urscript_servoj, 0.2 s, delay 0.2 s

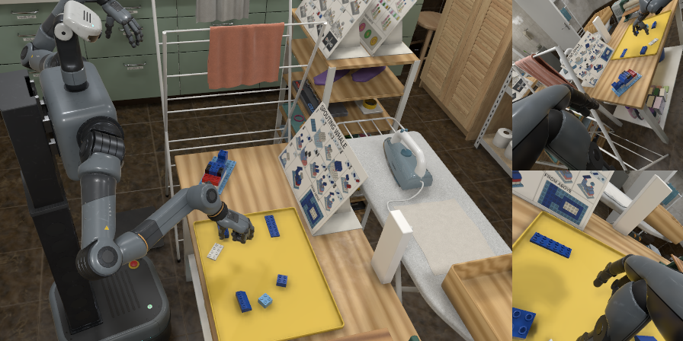R joints -31 60 -5 137 13 -69 71, 398 -381 887, 0 2 -100, 86 -51 -1, 49, tips 16 2 123, 28 91 125, 6 44 75, -13 40 67. L joints -28 63 78 131 125 -106 -20, 280 410 1205, 0 0 -100, -66 75 0, 96, tips 17 13 122, 29 -106 123, 6 -107 125, -18 -107 121. Torso joints 686. Base. Camera -72 -1281 2129, 37 63 -68, 89 -44 7
servoj([-0.5463, 1.0447, -0.0857, 2.3848, 0.2217, -1.2078, 1.2383]) # right
rq_move(126) # right
set_thumb([0.016, 0.002, 0.123]) # right
set_index([0.028, 0.091, 0.125]) # right
set_middle([0.006, 0.044, 0.075]) # right
set_ring([-0.013, 0.040, 0.067]) # right
servoj([-0.4942, 1.0977, 1.3567, 2.2948, 2.1753, -1.8530, -0.3477]) # left
rq_move(0) # left
set_thumb([0.017, 0.013, 0.122]) # left
set_index([0.029, -0.106, 0.123]) # left
set_middle([0.006, -0.107, 0.125]) # left
set_ring([-0.018, -0.107, 0.121]) # left
set_torso([0.686])
set_base([0.000, 0.000, 0.0000])

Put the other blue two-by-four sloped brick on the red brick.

servoj([-0.5209, 0.9393, -0.0362, 2.3031, 0.1592, -1.4593, 1.4908]) # right
rq_move(125) # right
set_index([0.027, 0.090, 0.125]) # right
set_middle([0.006, 0.043, 0.075]) # right
set_ring([-0.013, 0.040, 0.066]) # right
servoj([-0.4945, 1.0968, 1.3561, 2.2958, 2.1745, -1.8524, -0.3481]) # left
